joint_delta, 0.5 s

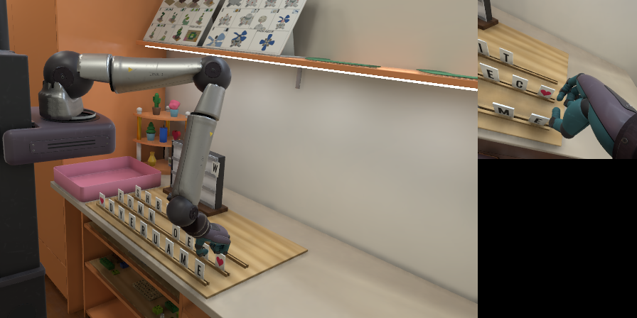R joints 34 86 -23 103 -53 -68 29, 366 -221 99, 12 23 -97, 99 -10 10, 5, tips 17 32 106, 18 62 108, 6 43 74, -10 40 66, -21 39 60. Torso joints 963. Base. Camera -298 -1041 696, 64 71 -28, 75 -65 8

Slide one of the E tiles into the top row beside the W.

R527528487470483488501501t500499500i500500500m500500500l499500499 B500500500
